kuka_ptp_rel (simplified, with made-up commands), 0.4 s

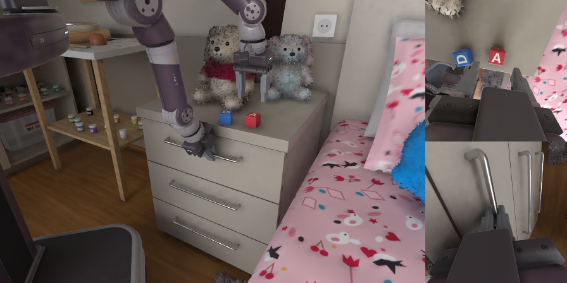R joints -33 91 17 60 -3 -23 83, 489 98 535, 46 33 -82, -58 -58 -57, 10. L joints -16 72 8 49 -10 48 68, 606 63 736, 9 10 -99, 71 -70 -1, 60. Torso joints 640. Camera 323 -654 968, 20 87 -45, 97 -23 -2

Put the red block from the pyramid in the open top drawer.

R: PTP_REL {A1 1.16, A2 -3.81, A3 4.97, A4 6.34, A5 -0.47, A6 -7.56, A7 -0.74}
R: GRIP(0.3)
L: PTP_REL {A1 -0.08, A2 -0.35, A3 0.20, A4 0.36, A5 -0.08, A6 -0.25, A7 0.14}
